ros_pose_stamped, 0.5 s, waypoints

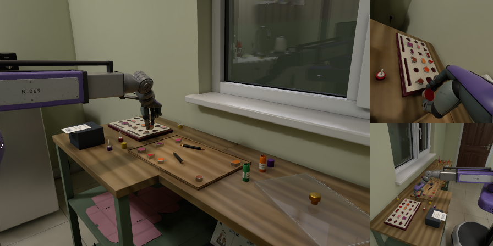R 650 324 73, 1 2 -100, 53 85 2, 27, tips 15 25 122, 24 65 123, 6 68 123, -8 31 76, -18 32 68. Base. Camera 307 -787 429, 40 87 -29, 90 -43 -3
pose: {position: {x: 0.6499, y: 0.3244, z: 0.0733}, orientation: {x: 0.277, y: 0.961, z: 0.010, w: 0.005}}
gripper: {position: 0.0266}
thumb: {thumb_x: 0.0151, thumb_y: 0.0250, thumb_z: 0.1224}
index: {index_x: 0.0238, index_y: 0.0653, index_z: 0.1233}
middle: {middle_x: 0.0061, middle_y: 0.0681, middle_z: 0.1227}
ring: {ring_x: -0.0083, ring_y: 0.0306, ring_z: 0.0755}
little: {little_x: -0.0179, little_y: 0.0319, little_z: 0.0678}
base: {forward: 0.0000, left: 0.0000, turn_left: 0.000}

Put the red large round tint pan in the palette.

pose: {position: {x: 0.6695, y: 0.5190, z: 0.0731}, orientation: {x: 0.268, y: 0.963, z: 0.015, w: 0.005}}
gripper: {position: 0.0117}
thumb: {thumb_x: 0.0153, thumb_y: 0.0284, thumb_z: 0.1217}
index: {index_x: 0.0241, index_y: 0.0633, index_z: 0.1225}
middle: {middle_x: 0.0060, middle_y: 0.0669, middle_z: 0.1223}
ring: {ring_x: -0.0084, ring_y: 0.0304, ring_z: 0.0746}
little: {little_x: -0.0174, little_y: 0.0321, little_z: 0.0681}
